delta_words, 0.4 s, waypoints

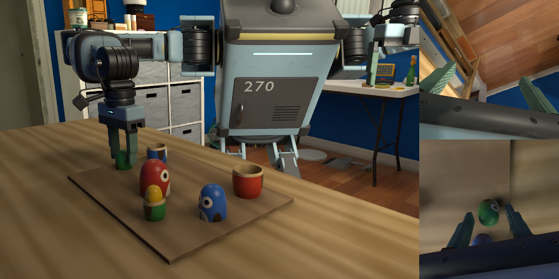R -197 245 711, -1 100 0, -75 -1 66, 54. L 427 77 759, 0 100 0, 100 0 6, 110. Base. Camera 281, 0 28 96, 100 0 0

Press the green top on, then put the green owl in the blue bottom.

R right 0 tipaway 0 close 40
